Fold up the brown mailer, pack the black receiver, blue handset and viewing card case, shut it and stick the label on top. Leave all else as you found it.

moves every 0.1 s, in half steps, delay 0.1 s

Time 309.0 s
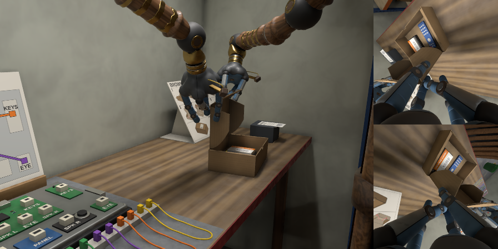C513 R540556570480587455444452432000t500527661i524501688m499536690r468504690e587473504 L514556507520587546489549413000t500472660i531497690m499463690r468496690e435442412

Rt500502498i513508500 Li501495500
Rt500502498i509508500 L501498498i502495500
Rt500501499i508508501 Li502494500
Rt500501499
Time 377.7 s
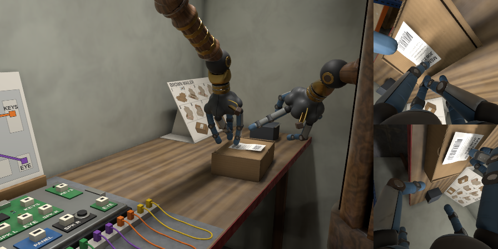C513 R586565526476568569471427562083t500448679i646500658m500550679r354500657e654497389 L534579525516596522459527413000t500473661i531495689m499465690r468497689e478452436

R535468585487512500500t500483500m500518500 L503490492499500507500
R534468583487512500500t500483500m500518500 L510472490495500509500i503504501e508472519
R532472573488512499500t500483500m500518500 L521468486489500511500i501500501e527470521
R528474565491510498500t500483500m500518500 L530476478485500513500i499497500e550480524
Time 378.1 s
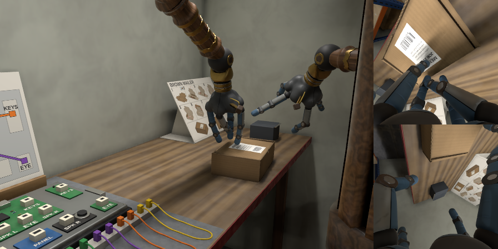C513 R594559546481575563477434572128t500425679i646500658m500573679r354500657e643503403 L535577525513597520458524412000t500473661i534498690m499465690r468497689e478449438

R520480549493508499500t500483500m500518500 L535484474482500516500i497497499
R510488523t500484499m500518499 L539486472478500518500
Rt500484499m500518499 L539494472479500517500
Rt500490501m500514500 L527514478
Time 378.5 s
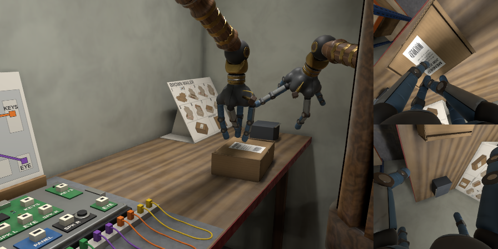C513 R598556556484579559481439577174t500403679i646500658m500596679r354500657e627507411 L542574520502600506456507410000t500473661i532495689m499465690r468497689e491446443

R501498496501502498500t500493500m500507500 L515530487496500502500
L505534491
L499528494
Lm501502500r502499500
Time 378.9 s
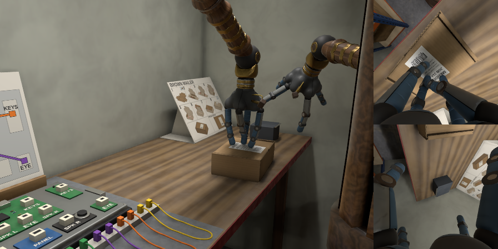C513 R598555556485579560481438576196t500391679i646500658m500610679r354500657e627506411 L546579517498600501456500410000t500473661i531496689m499466690r468497689e502450442

L498508493i500499500m500503500
L501490493i500499500r501498500
L508480493r499499500
L517488491t500499499m500503499e513490505
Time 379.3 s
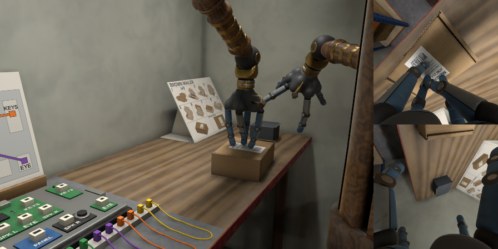C513 R598556556485579560481438576196t500390679i646500658m500609679r354500657e626507411 L546578517498600501456500410000t500474662i532495689m499465690r470496689e501450442

L524506486m500502499e533504500
L516518489m500502499
L503520492
L498516493500500500500m500502499
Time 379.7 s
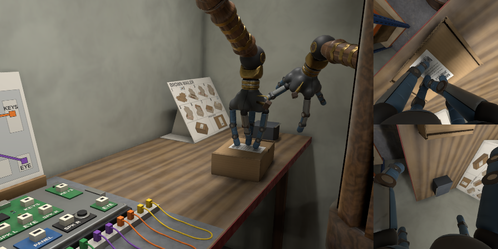C513 R598556556485579560481438576196t500390679i646500658m500609679r354500657e627507411 L550579516498600501456500410000t500474661i532494689m498466690r468497689e504450442

L498508493
L501490493
L506480489t500500501m500503500
L512488481m500505499
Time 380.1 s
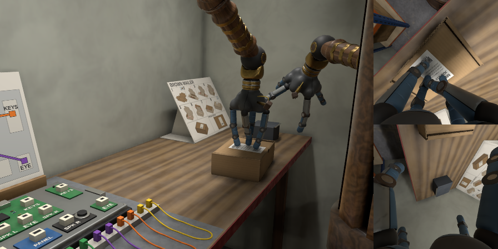C513 R598556556485579560481439576196t500390679i646500658m500609679r354500657e626507411 L551578515498600501456500410000t500473661i532494689m499466689r468496689e504450442

L514506475t500499499m500502500
L508518483t500497497
L503520492
L499516494t500499499
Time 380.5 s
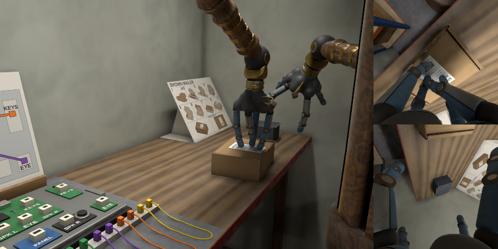C513 R598555556485579560481438576196t500390679i646500658m500609679r354500657e627507411 L553579513498600501456500410000t500473661i532494689m499466690r468497689e503450442

Lr500499500
Lt500500499m500502499
hold
Lt500496496m500503499
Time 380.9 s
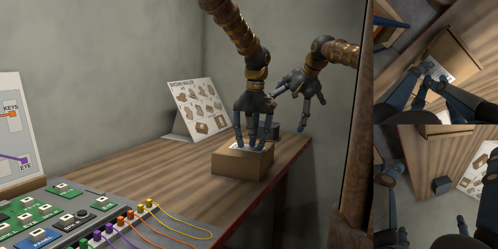C513 R598556556485579560481438576196t500390679i646500658m500609679r354500657e626507411 L553579513498600502456501410000t500474662i532495689m499467689r469497689e503450442

Lt500497497r500498500
L501518493m500502499
L501526496
L502530497m500501500r500497500
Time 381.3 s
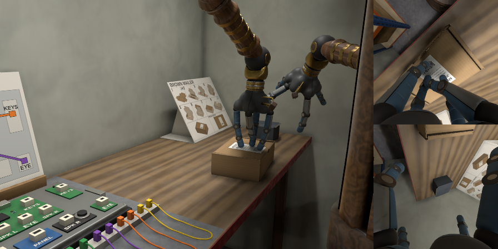C513 R598556556485579560481438576196t500390679i646500658m500609679r354500657e626507411 L553579513498600501456500410000t500473660i532495689m499467689r469498689e504450442

Lt500498498m500502500r500495500
L501520493r500494500
L498494493i500496500m500501500r500493500e488490506
L492480497i500496500r500492500e479482511
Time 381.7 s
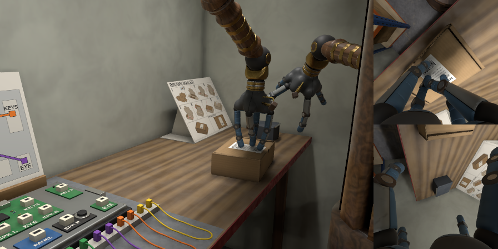C513 R598555556485579560481438576196t500390679i646500658m500609679r354500657e626507412 L553579513498600501457500410000t500473660i532497689m498467689r469500689e506451441

L483486509m501501500r500498501
L480506512i500501500r500502500
L488526506m500501499r500503500
L497532498t500497498r500503500
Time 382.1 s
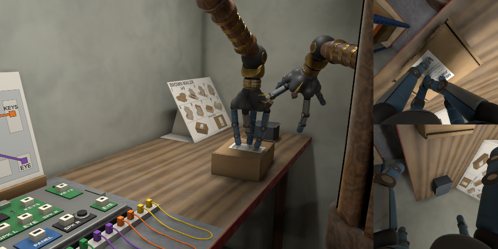C513 R598556557485579560481439577196t500390679i646500658m500609679r354500657e627507411 L551579516498600501456500410000t500473660i532494689m499465690r468494690e504450442

L499532492m499501500
L497520490t500498499m500503500r497500501
L496494489t500501501m500504499
L491480493t500500499m500507499
